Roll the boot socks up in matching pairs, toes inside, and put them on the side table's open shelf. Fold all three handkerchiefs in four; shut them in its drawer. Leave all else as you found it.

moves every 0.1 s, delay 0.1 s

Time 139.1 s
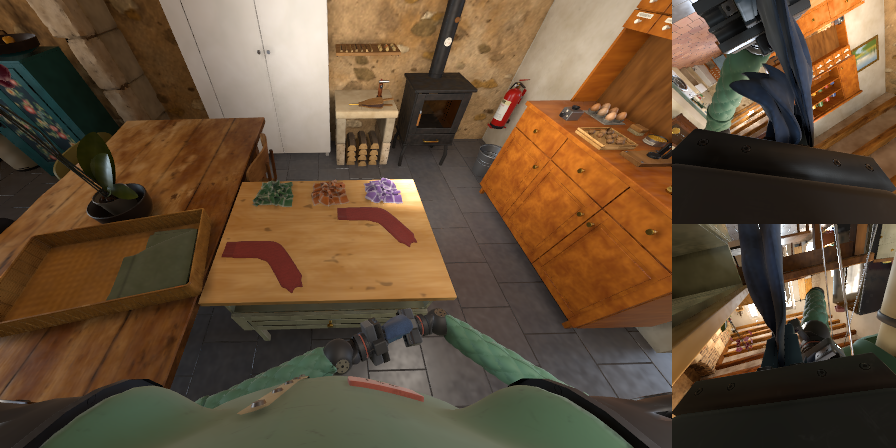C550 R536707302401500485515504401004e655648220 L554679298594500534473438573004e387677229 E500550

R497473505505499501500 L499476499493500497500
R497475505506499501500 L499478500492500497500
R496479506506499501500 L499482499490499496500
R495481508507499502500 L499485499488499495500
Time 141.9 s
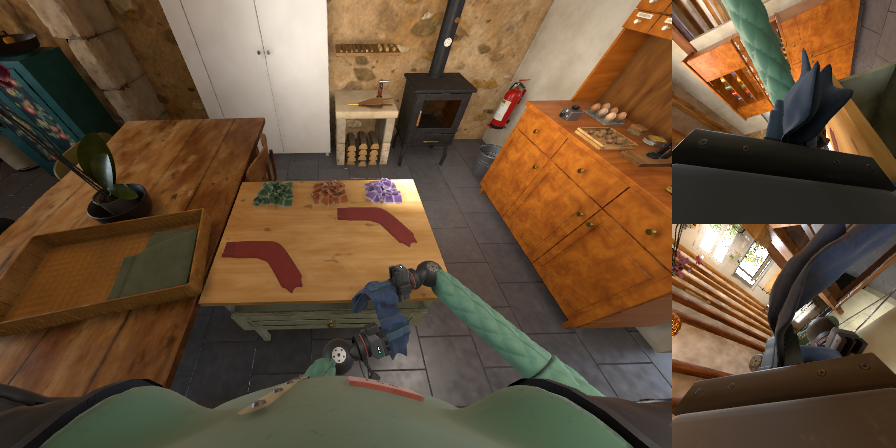C550 R527676324405499470515586451004e645658235 L554681299594500534483587546004e421677183 E500550

R499496498508499502500 L499509499488500495500
R499497499506499501500 L499506499491500496500
R499498499503499501500 L499504499495500498500
L499501499497500499500
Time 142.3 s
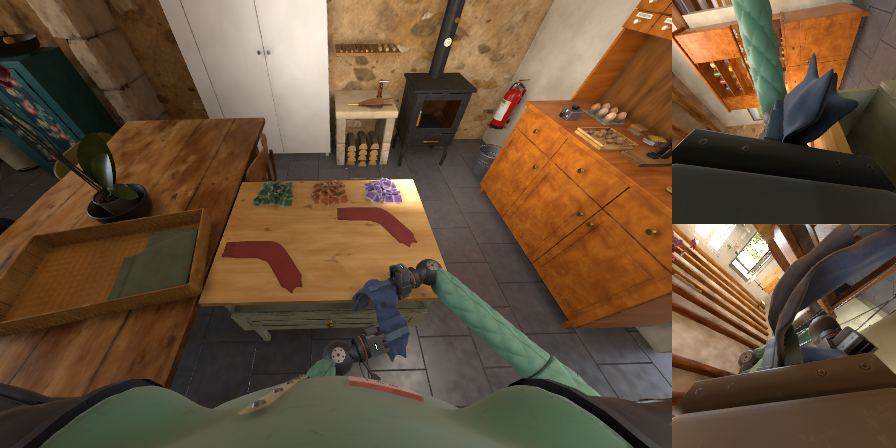C550 R527676324405500468514590459004e644659235 L554685298594500534489595531004e423676182 E500550

R499498499501500500500
L500498499500500500500
hold
hold
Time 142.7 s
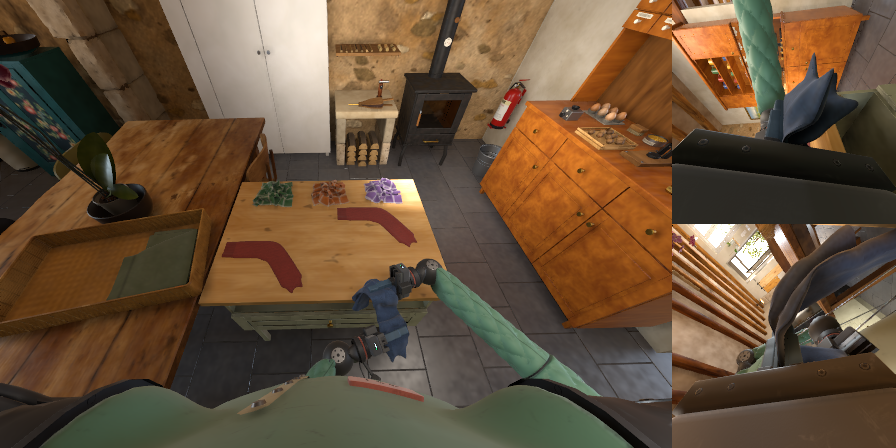C550 R527675324405500468513591460004e644658235 L554685298594500535489595530004e423676182 E500550

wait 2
R499499500 L499499499500500500510
R499498501 L499499499500500500509
R498498502
R497497503
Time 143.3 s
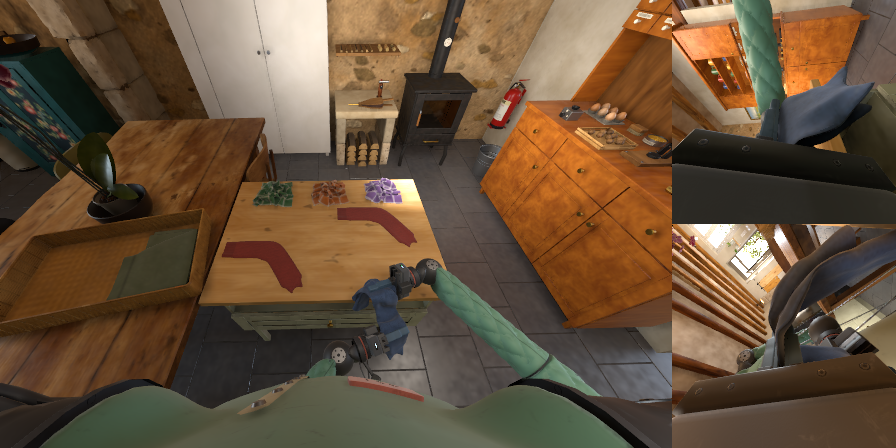C550 R527675324405500468513591460004e644659235 L554685298594500535489595530013e423676182 E500550

R497497503
R498497503
R498498504
R497497505
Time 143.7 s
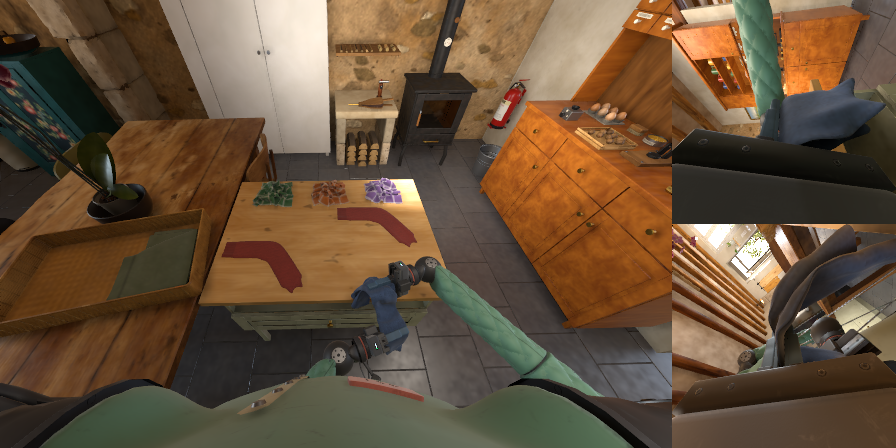C550 R527675326405500468513591460004e643659237 L554685298594500535489595530013e423676182 E500550

R496497505
R496497506
R496496507
R496495508
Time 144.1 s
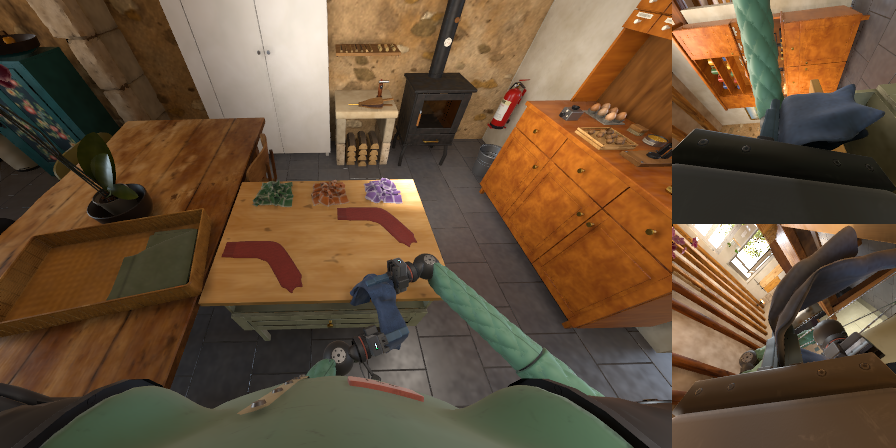C550 R526674328405500468513591460004e642660239 L554685298594500535489595530013e423676182 E500550

R496496507
R497497506
R497497505
R497497504
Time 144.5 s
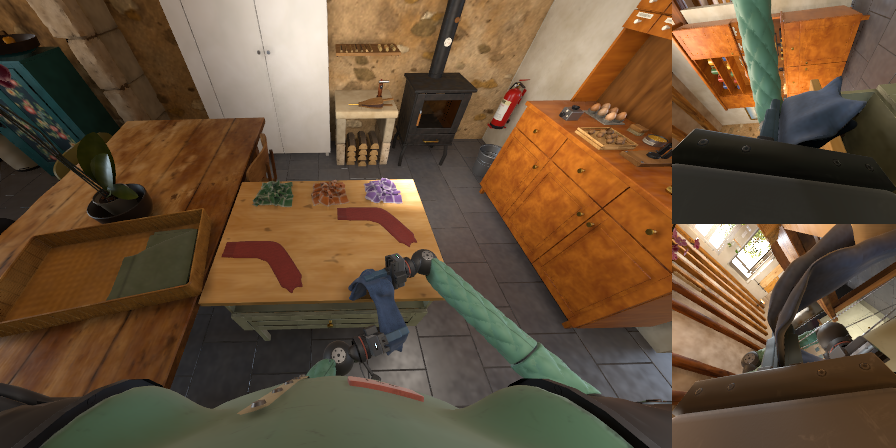C550 R524673332405500468513591460004e640661242 L554685298594500535489595530013e423676182 E500550

R497497503
hold
R499498500
hold
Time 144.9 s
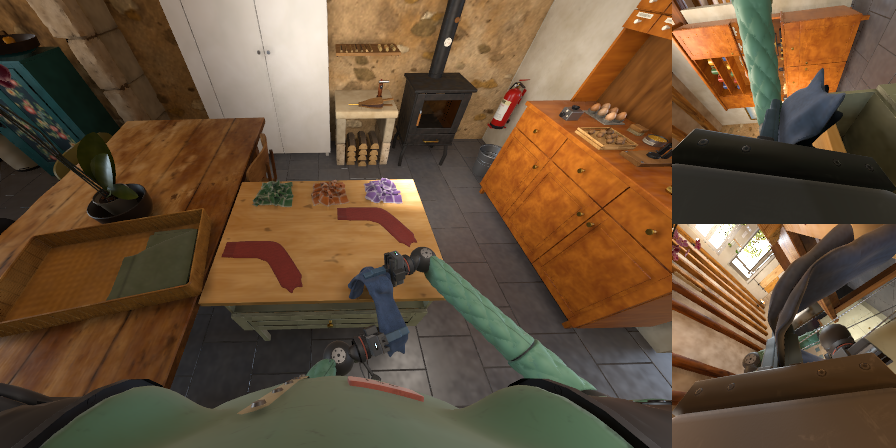C550 R524672334405500468513591460004e640661244 L554685298594500535489595530013e423676182 E500550

hold
hold
hold
hold
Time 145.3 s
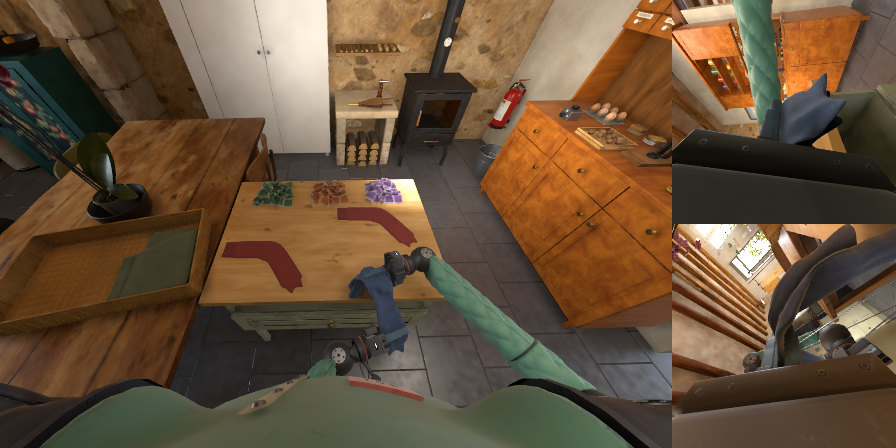C550 R524672334405500468513591460004e640661244 L554685298594500534489595530013e423676182 E500550

hold
hold
hold
hold
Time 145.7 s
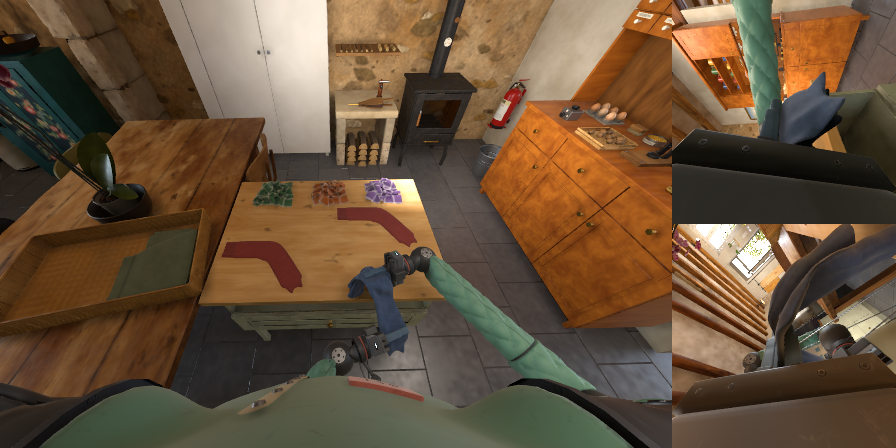C550 R524672334405500468513591460004e640661244 L554685298594500535489595530013e423676182 E500550

hold
hold
hold
hold
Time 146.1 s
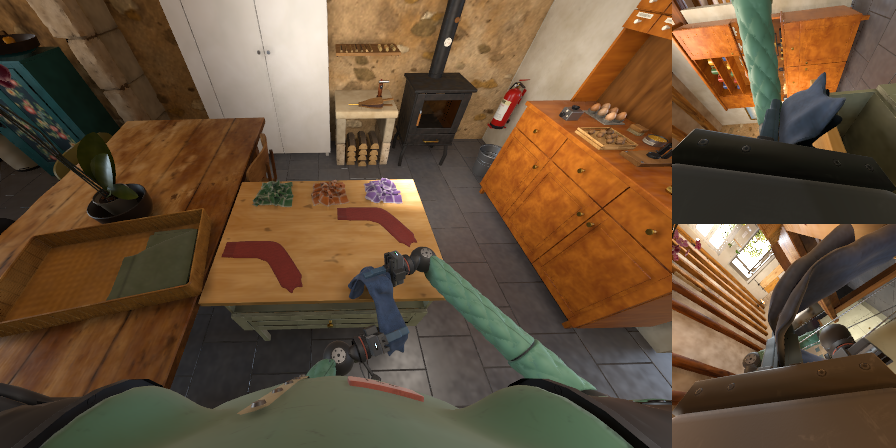C550 R524672334405500468513591460004e640661244 L554685298594500535489595530013e423676182 E500550

hold
hold
R498499501
R498498502e501499505
R497497504
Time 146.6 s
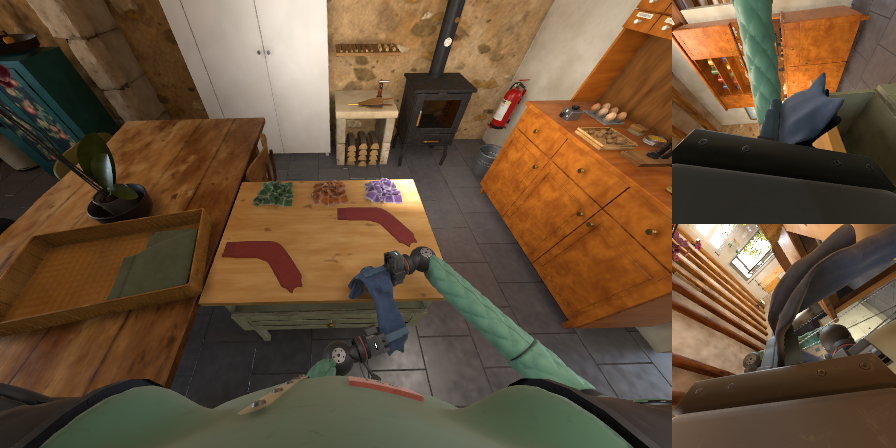C550 R523672334405500468513591460004e640661245 L554685298594500535489595530013e423676182 E500550

R497496506
R496496507
R496496506
R496496505
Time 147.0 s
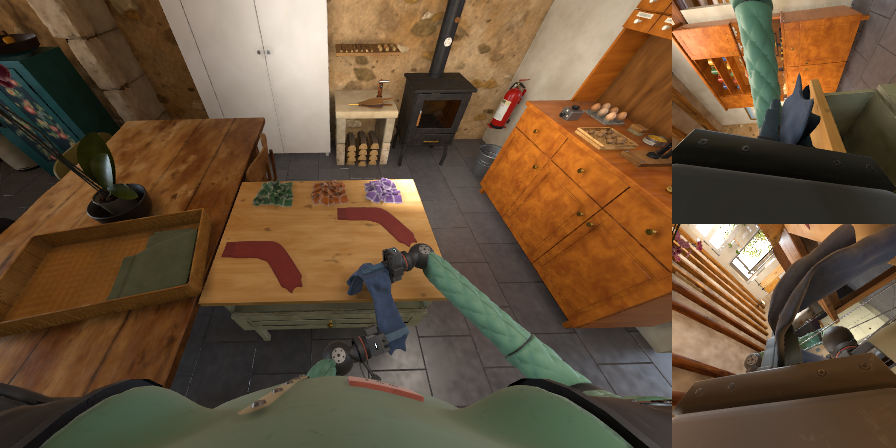C550 R522671337405500468513591460004e639661247 L554685298594500535489595530013e423676182 E500550

R497496505
R498497504
R498498503
hold
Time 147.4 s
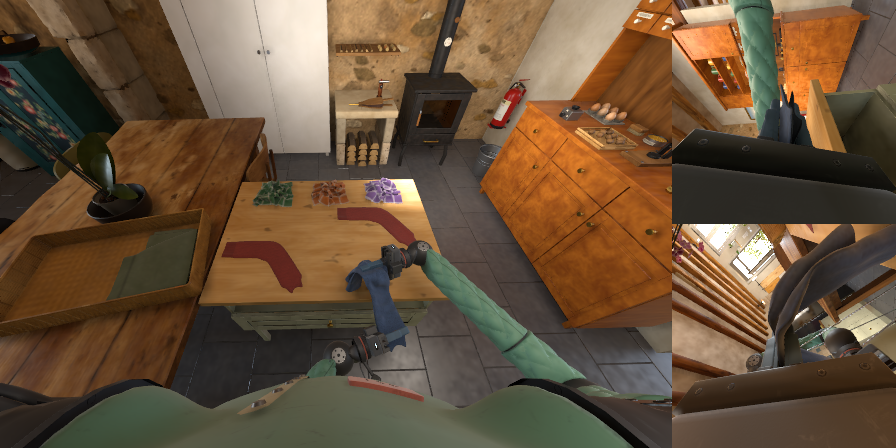C550 R522670339405500468513591460004e638662249 L554685298594500535489595530013e423676182 E500550

hold
L499499499500500500487
hold
hold
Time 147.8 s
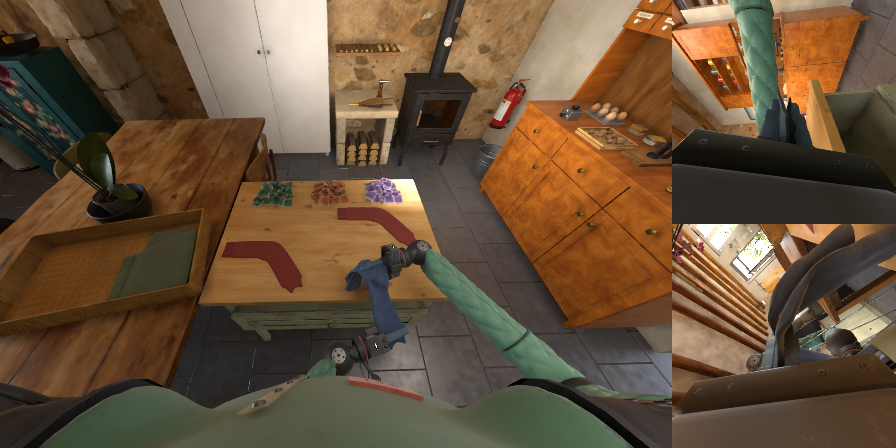C550 R522670339405500468513591460004e638662249 L554685298594500535489595529006e423676182 E500550

hold
hold
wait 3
R500499498499500499500 L499499499507500502500
R500499497498500499500 L499499499516500505500
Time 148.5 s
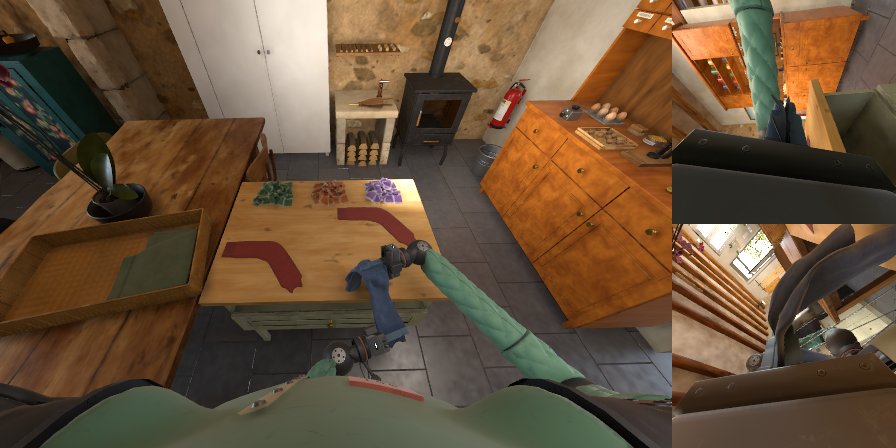C550 R522670339405500468513591460004e638662249 L554685298594500535489595531004e423676182 E500550

R501500495496500499500 L499498500524500509500
R501500494495500498500 L499499500531500512500
R502500494495500498500 L499499499534500513500
R502501494495500498500 L499499499535500513500
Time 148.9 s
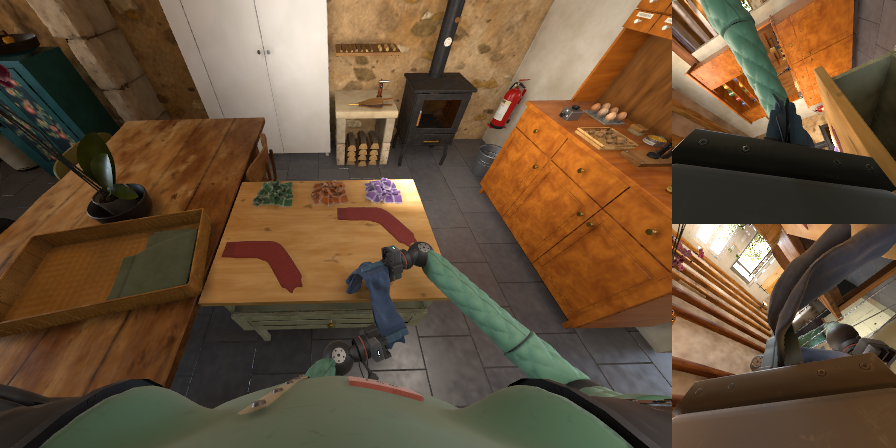C550 R523671337405500468516587453004e640660248 L554685298594500535475568569004e418677186 E500550

R501501493494500498500 L499499499535500512500
R501500493494500498500 L499499498534500512500
R502501494495500498500 L499498499534500513500
R503501494494500498500 L499498499536500513500
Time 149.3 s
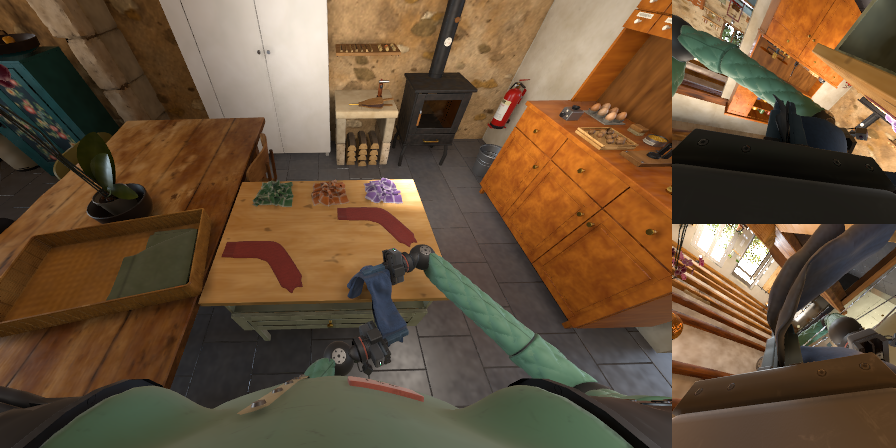C550 R524672335405500468518582446004e642659247 L554685298594500535466520592004e412678191 E500550

R502501494494500498500 L499499499535501513500
R502500494494500498500 L499499500535500513500e492501511
R502500494494500498500 L499499499535500513500
R502500493494500498500 L499499498535500513500
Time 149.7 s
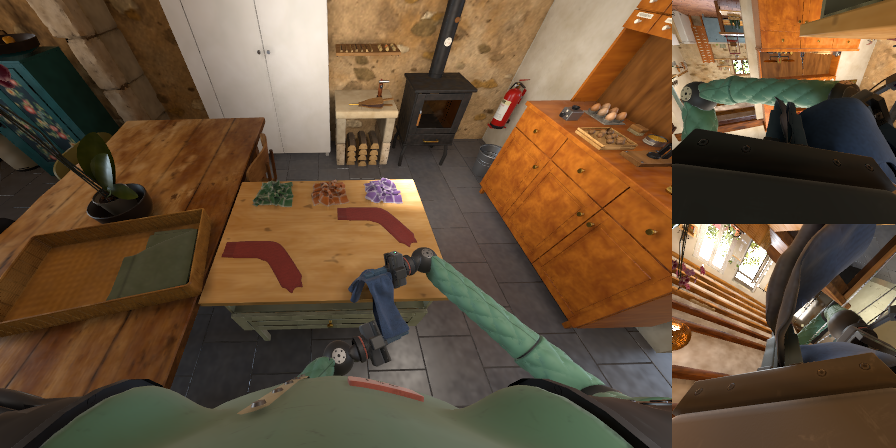C550 R525673333405500468520576438004e644658245 L554685298594500535468465588004e408679196 E500550

R502501493495500498500 L499499499535500513500
R502501494495500498500 L499499499535500513500
R502501494494500498500 L498499500535500513500
R501500494494500497500 L499499499534500512500
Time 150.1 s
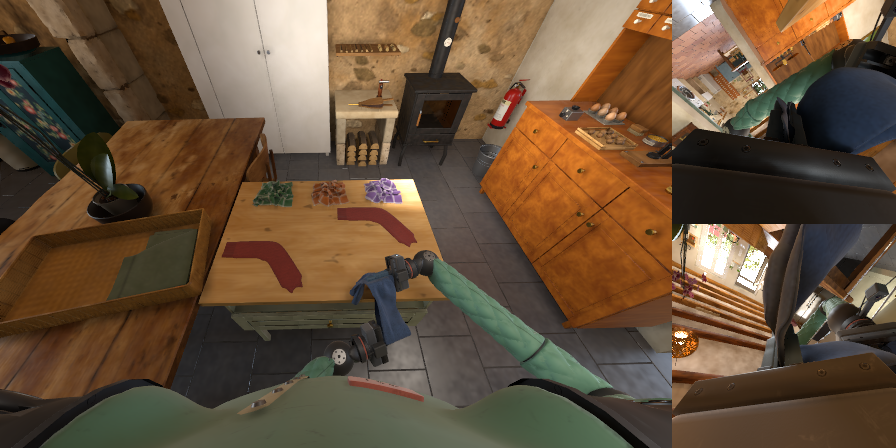C550 R526673331405500468522571433004e646656244 L554686298594500535477425562004e404679200 E500550

R501500493494500497500 L499498499534500512500
R502501493494500498500 L499499499534500513500
R502501493494500498500 L499499499535500513500
R502501494494500498500 L499499499535500513500
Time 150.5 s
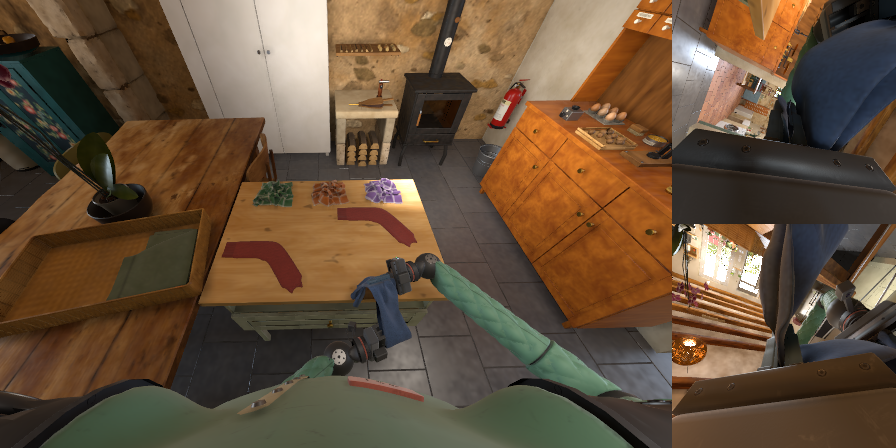C550 R527674328405500469524563426004e649654242 L554685298594500535496401511004e400679206 E500550

R502500494494500498500 L499499499536500513500
R502500494494500498500 L499499499535500513500
R502500494494500498500 L499499499534500513500
R502501494494500498500 L499499499535500513500
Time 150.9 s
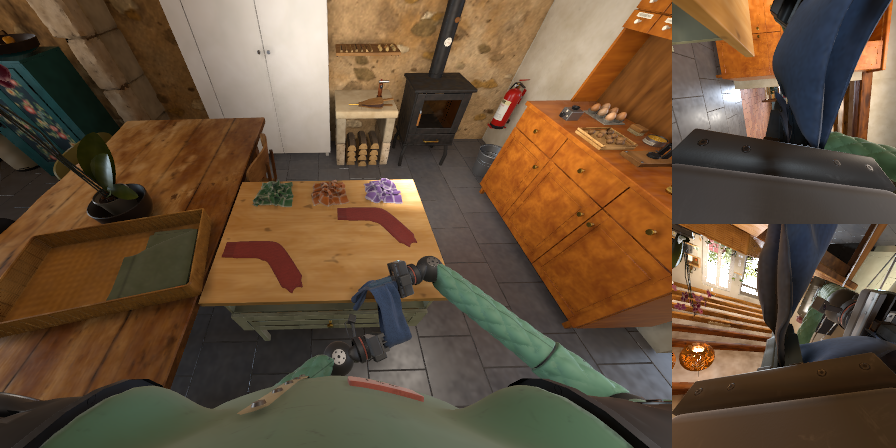C550 R529675325405500469526555421004e651652241 L554685298594500535515410459004e397679211 E500550

R502501494494500498500 L499499499535500513500e492500516
R502501494494500498500 L499499499535500513500
R502500494494500498500 L499499499534500513500e501501502
R502500494494500498500 L499499499535500513500e507501492
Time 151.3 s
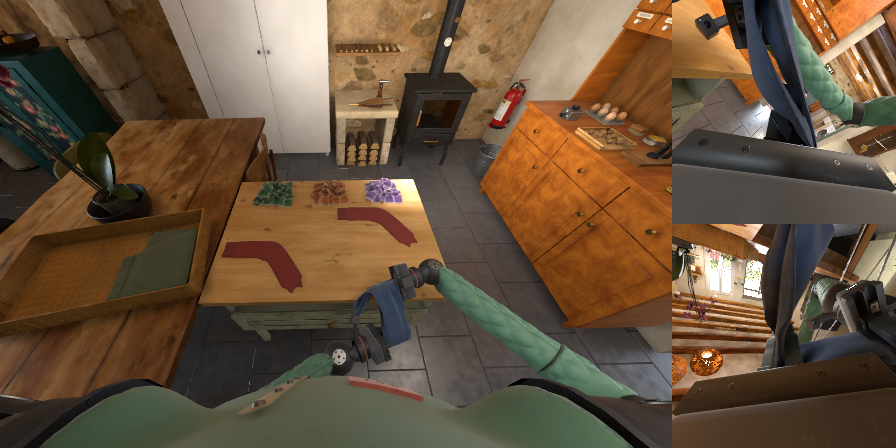C550 R530676323405500469527548416004e653651240 L554685298594500535529446421004e395678214 E500550

R502500493494500498500 L499499498535500513500
R502501493494500498500 L499499499535500513500
R501501494494500497500 L499499500535500513500e497501509
R501500495494500497500 L499499499533500512500e506502493
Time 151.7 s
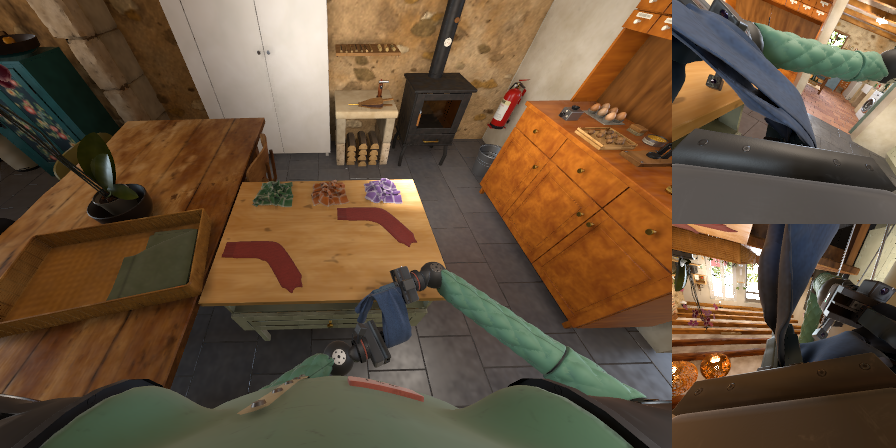C550 R531677321405500469528540413004e654649239 L554685298594500534534492406004e394678215 E500550

R501499496495500498500 L499499499527500510500e508501490
R501499496497500499500 L499499498520500507500
L499499499511500504500
R499500499499500500500
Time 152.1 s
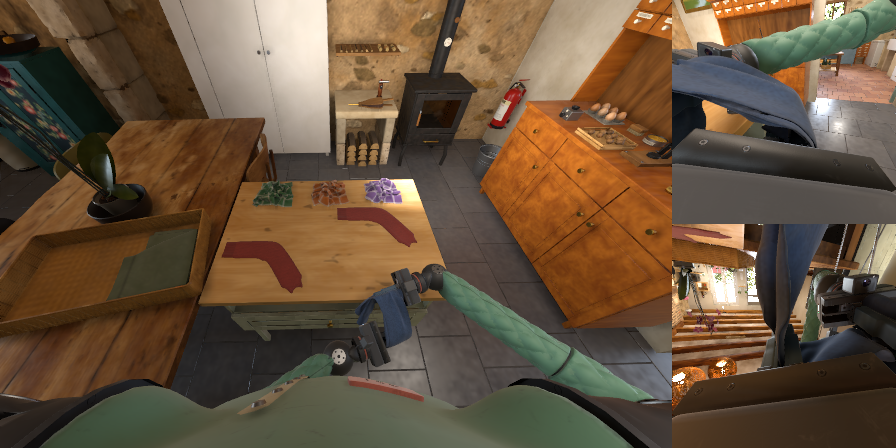C550 R532677320405500469529535411004e656648239 L554685298594500534533531411004e395679213 E500550

hold
hold
hold
hold
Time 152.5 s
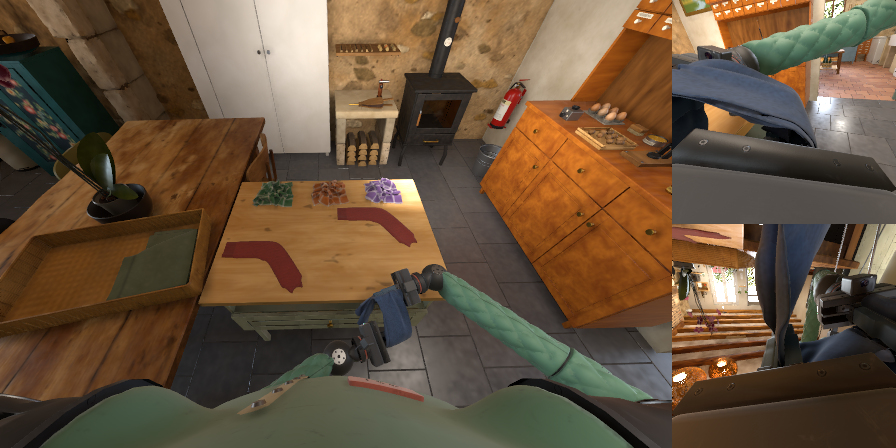C550 R532677319405500469529534411004e656648238 L554685298594500534533531411004e395679213 E500550

hold
hold
hold
hold
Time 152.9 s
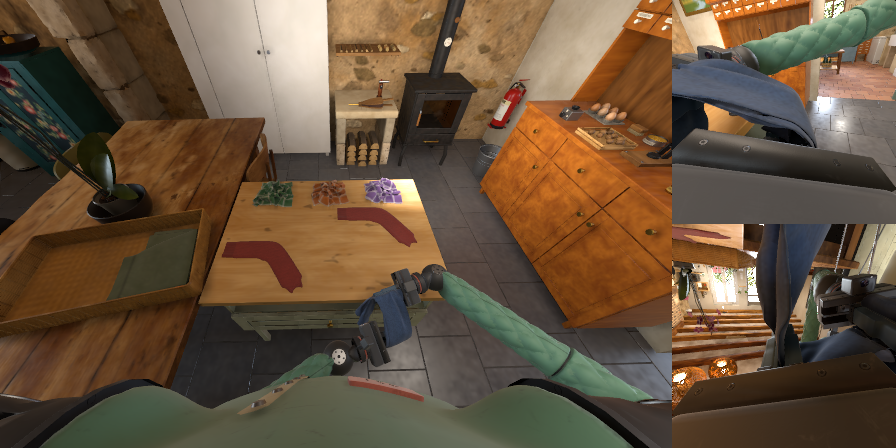C550 R532677320405500469529534411004e656648238 L554685298594500534533531411004e395679213 E500550

hold
R500499498499500499510
R500500497497500499514
R501501495493500498500
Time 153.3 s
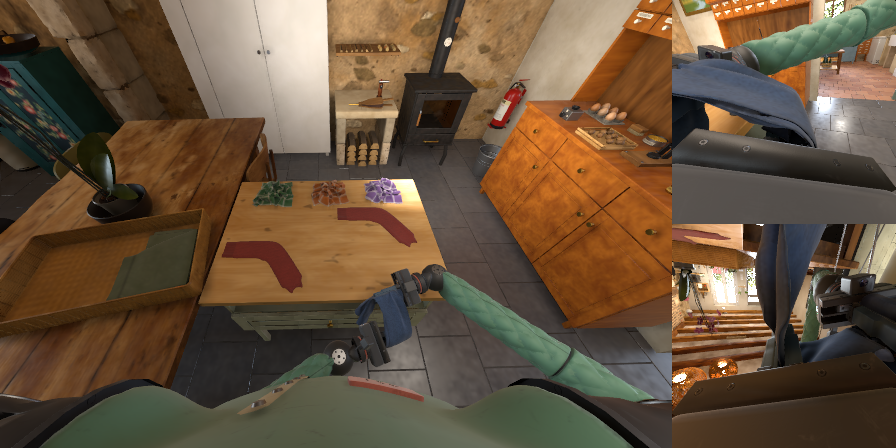C550 R532677319405500469530533411004e656647238 L554685298594500534533531411004e395679213 E500550

R502502494490500497529
R505503493489500496500
R508503493489500496510
R512503495490500496500
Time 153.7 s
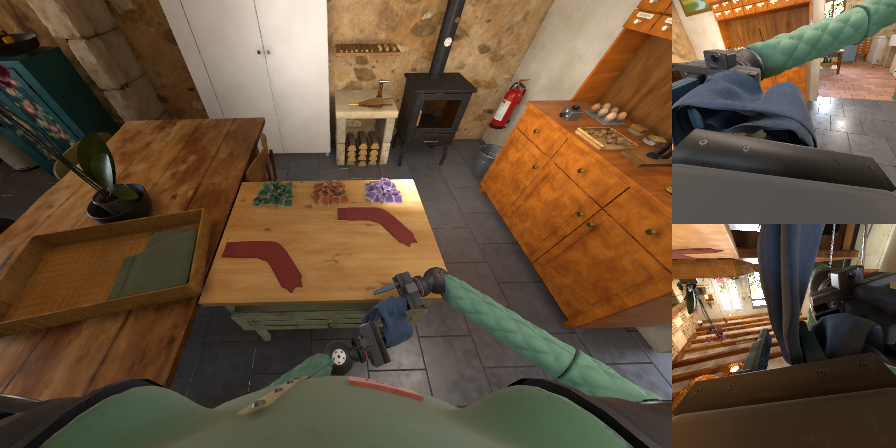C550 R534679317405500469531519407047e658645238 L554685298594500534533531411004e395679213 E500550

R517502498491500496505
R522501502493500497500
R525500504495500498504
R528501504496499499500
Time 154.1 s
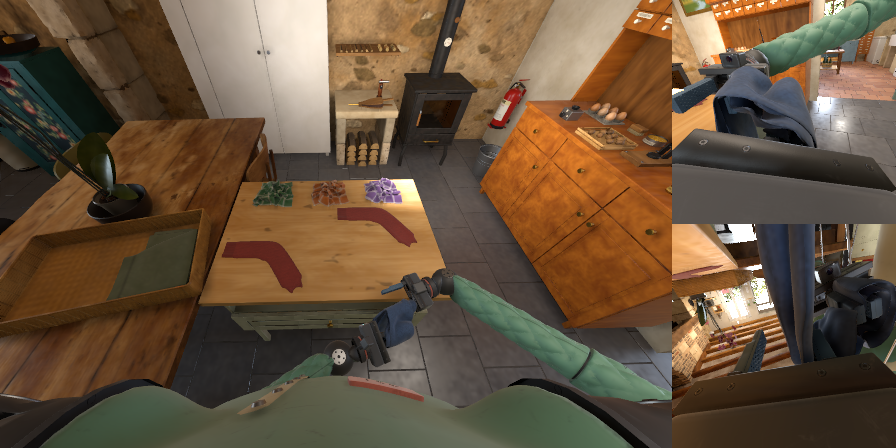C550 R543680317405501469531505405057e664639237 L554685298594500534533531411004e395679213 E500550

R529501503497500499503
R528503499498500499500
R528504496498500499500
R527506493
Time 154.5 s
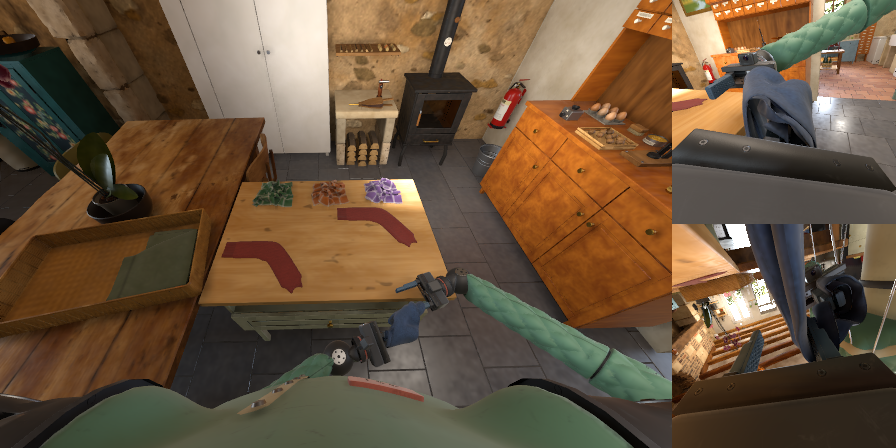C550 R556682318405501469531501405060e668633235 L554685298594500534533531411004e395678213 E500550

R526507490499500500500
R525510487
R525510485e509487494
R525510484
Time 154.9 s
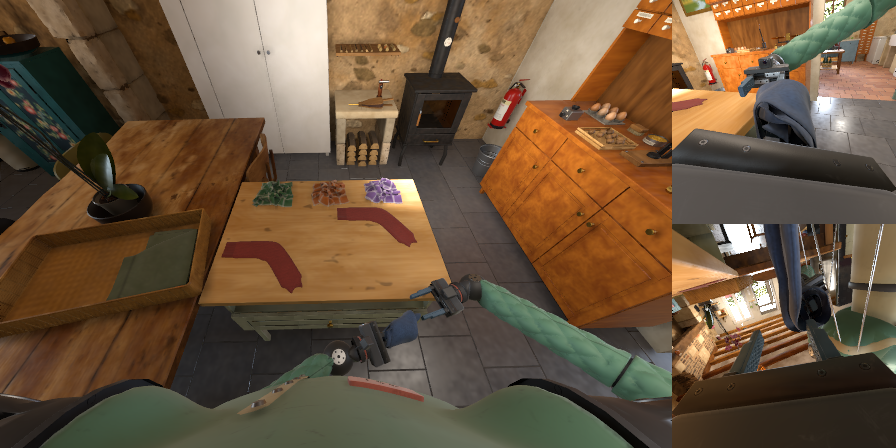C550 R568686313405500469531500405060e672628232 L554685298594500534533531411004e395678214 E500550

R525510485
R522509487
R518507488
R512505492
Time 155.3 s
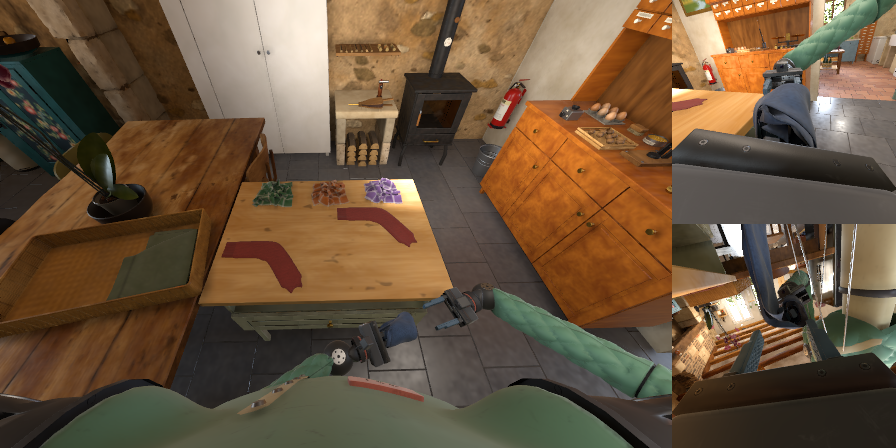C550 R578690307405500469531500405060e675623229 L553685298594500534533531411004e394678214 E500550

R507503494
R502500497 L499499499
hold
hold
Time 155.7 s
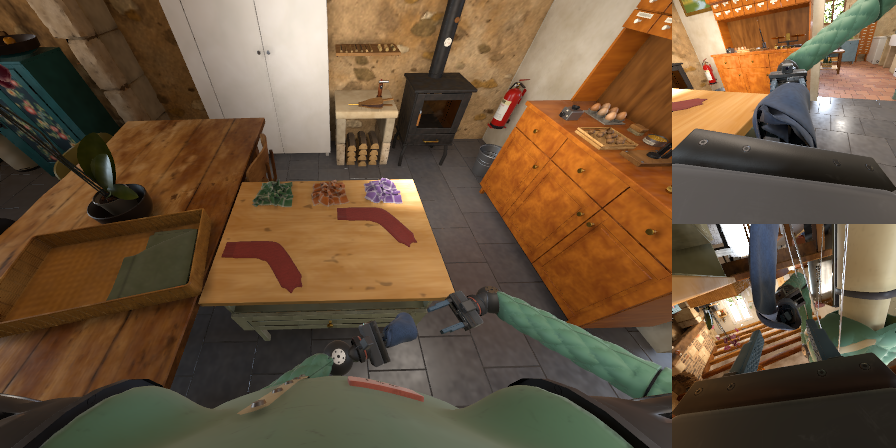C550 R580692306405500469531500405060e676622228 L553685298594500534533531411004e394678214 E500550

hold
hold
hold
hold
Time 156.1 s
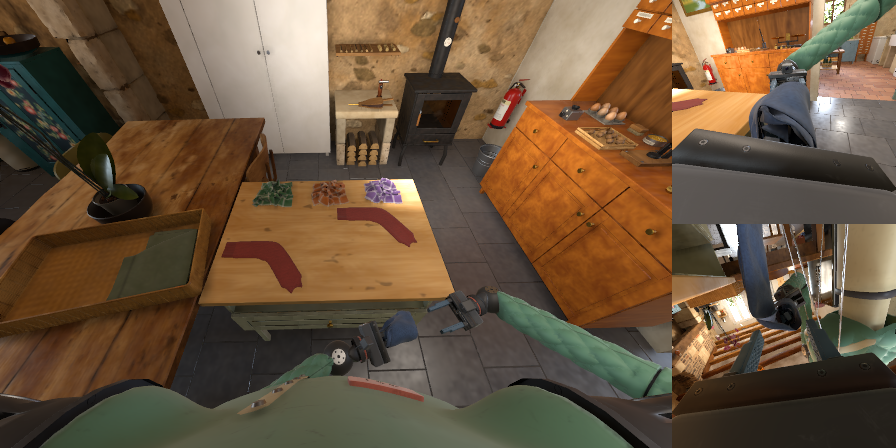C550 R580692306405500469531500405060e676622228 L553685298594500534533531411004e394678214 E500550

hold
hold
L499499499508500503500
L499499499517500506500e500501505
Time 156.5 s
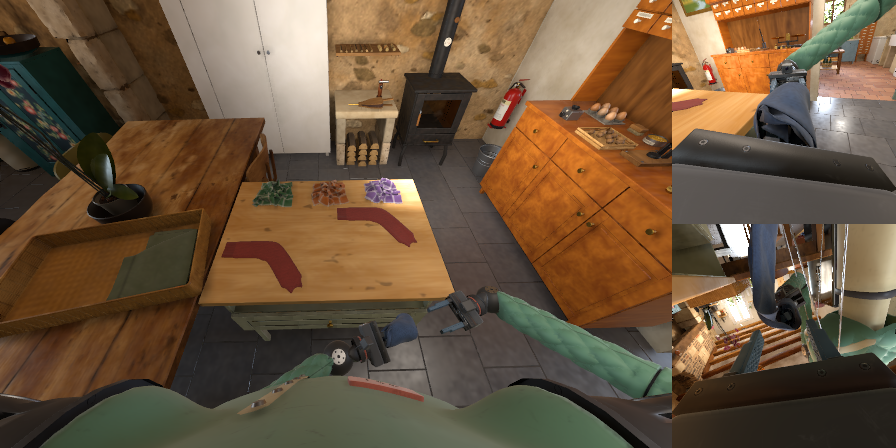C550 R580692306405500469531500405060e676622228 L553685298594500534532535412004e394678214 E500550

L499499499527500509500
L499499499534500512500e503501499
L499499499536500514500e507501492
L499499499537500514500e503501498
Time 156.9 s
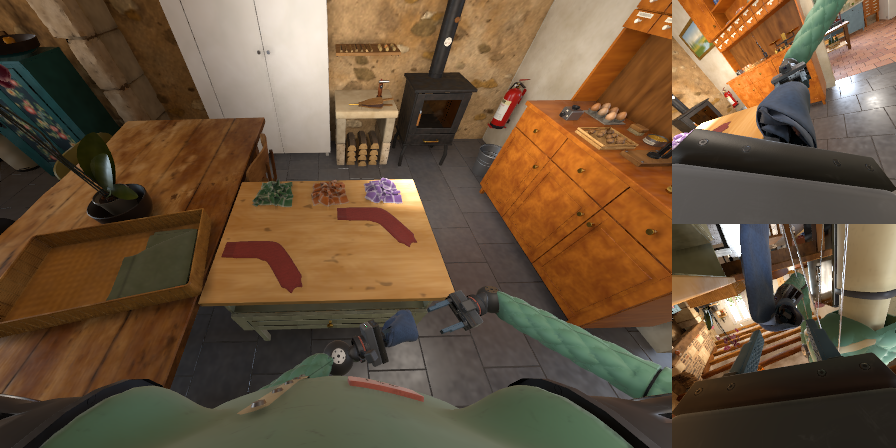C550 R580692306405500469531500405060e676622228 L554685298594500534523575438004e395678213 E500550

L499499499538500514500
L499500500537500513500e495500513
L498500499530500511500
L499499499523500508500e494500514
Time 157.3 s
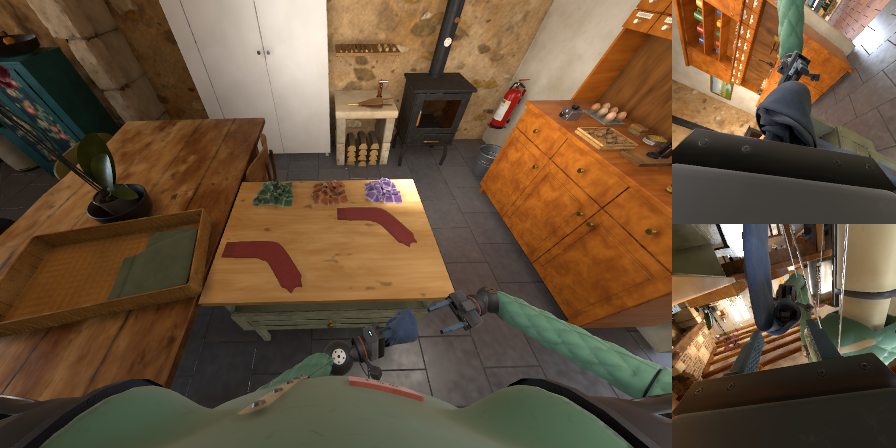C550 R580692306405500469531500405060e676622228 L553686298594500534508597479004e393678216 E500550

L499498499520500507500e484498535
L499499499520500507500e476494558
L498500500526500510500
L498500500533500512500
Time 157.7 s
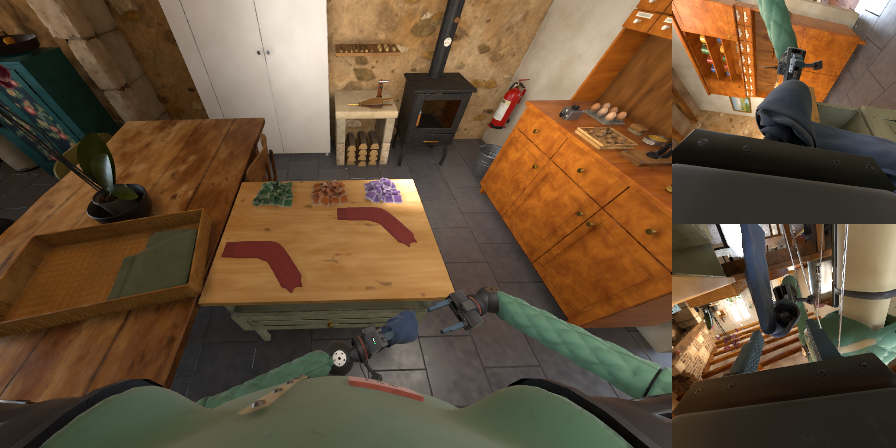C550 R580691306405500469531500405060e676622228 L553685298594500535494598516004e385676232 E500550

L500499497537500513500
L500498498537501514500
L499498499537500514500
L499498500537500514500
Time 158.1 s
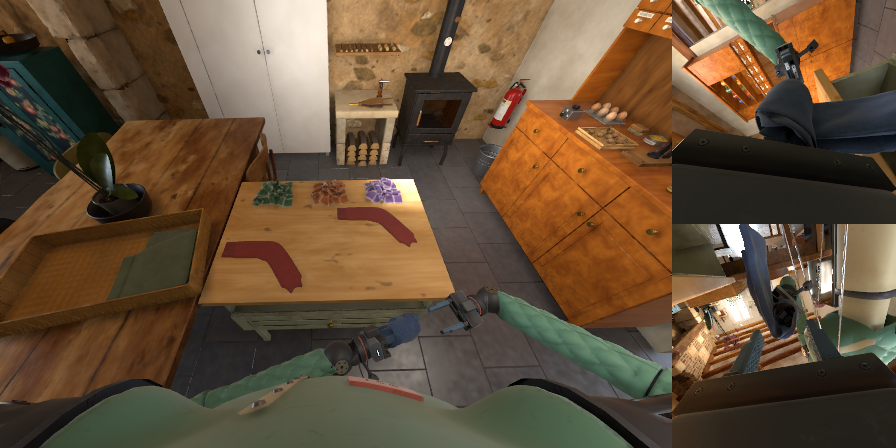C550 R580691306405500469531500405060e676622228 L554685298594500534478577560004e384676234 E500550

L499499499536500513500
L499499499537500513500
L499499499538500514500
L499499499536500513500
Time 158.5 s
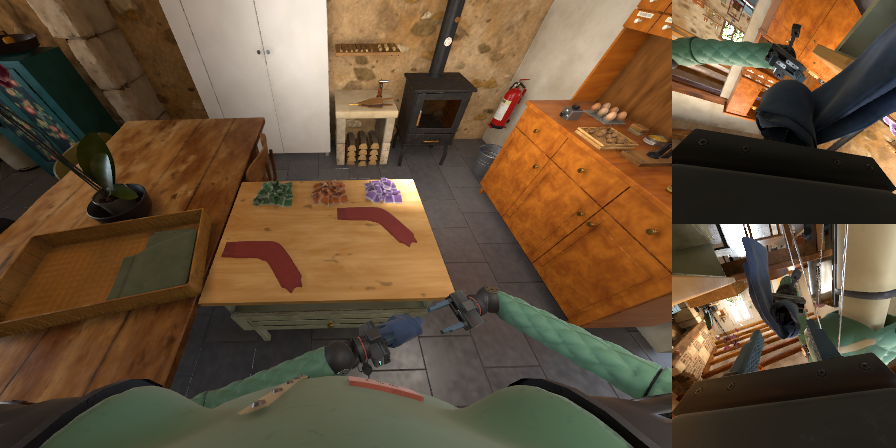C550 R580691306405500469531500405060e676622228 L553685298594500535467529590004e384676234 E500550

L499499499530500511500
L499499499522500508500
L499498499512500504500
hold
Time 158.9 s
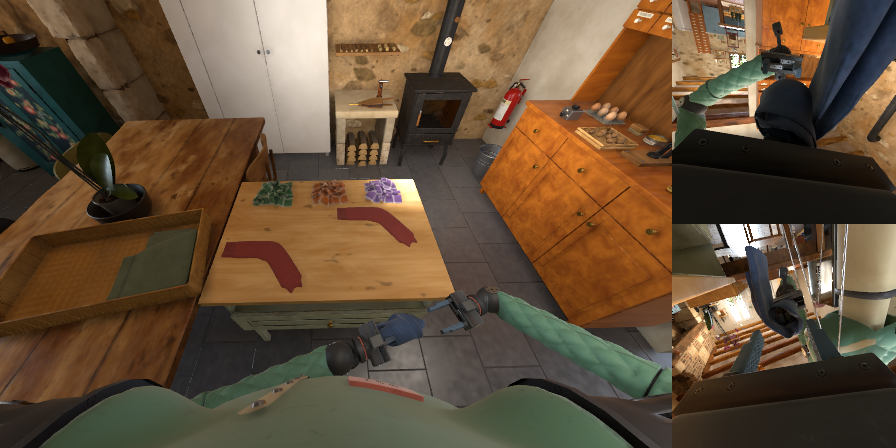C550 R580691306405500469531500405060e676622228 L553685298594500535466487593004e384676234 E500550

hold
hold
hold
hold
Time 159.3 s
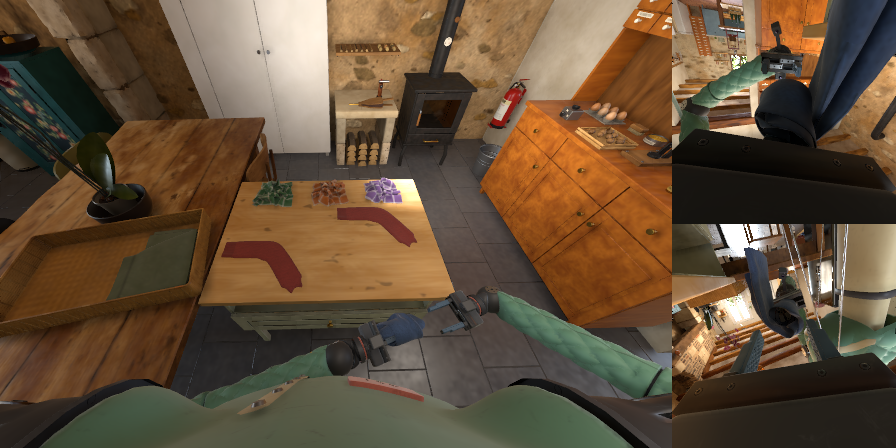C550 R580691306405500469531500405060e676622228 L553685298594500535466486593004e384676234 E500550

hold
hold
hold
L499499499509500503500
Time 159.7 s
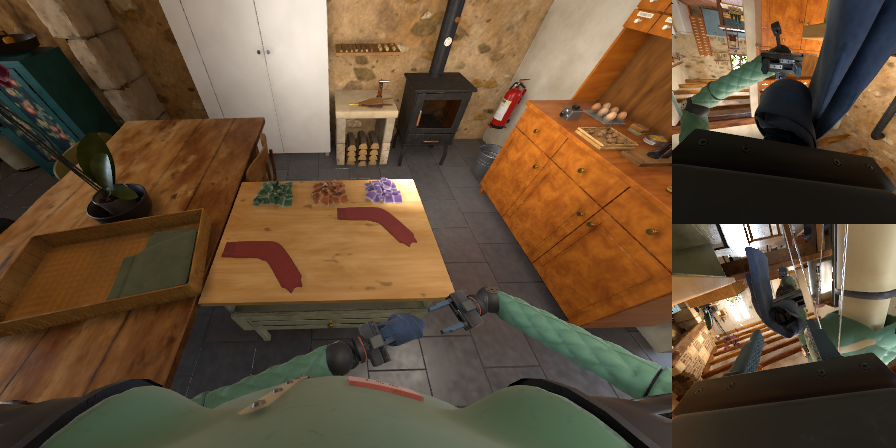C550 R580691306405500469531500405060e676622228 L553685298594500535466486593004e384676234 E500550

L499499499518500507500
L500499499527500510500
L500498499535500513500
L499499499539500515500
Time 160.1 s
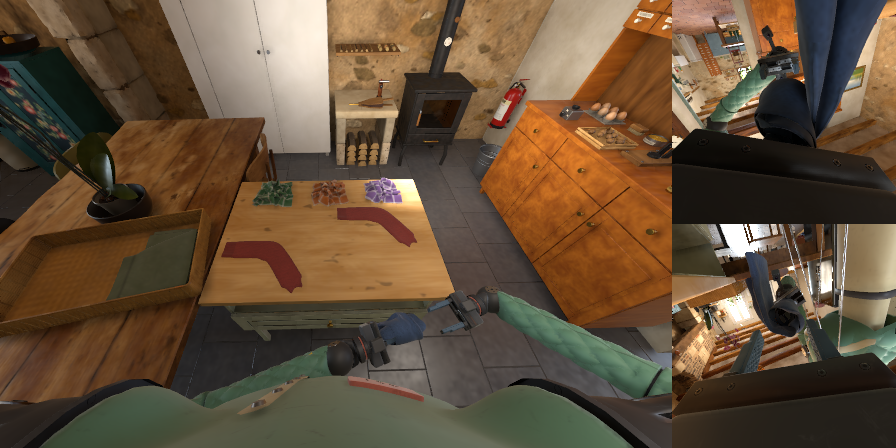C550 R580691306405500469531500405060e676622228 L554685298594500535469455584004e385676234 E500550

L499499499539500515500
L499499500538500514500
L499498500538500514500
L499499499537500513500
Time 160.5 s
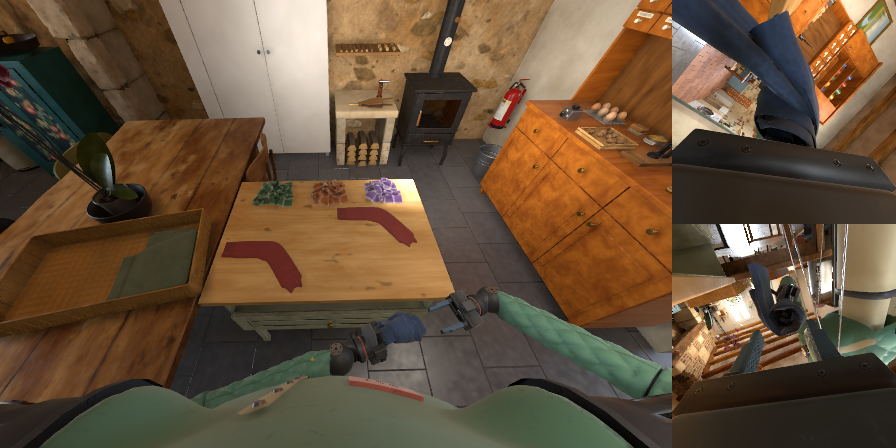C550 R580691306405500469531500405060e676622228 L554685298594500535486408537004e384676234 E500550

L499499499535501513500
L499499498535500513500e497498513
L498499500538500514500
L499501498539500514500
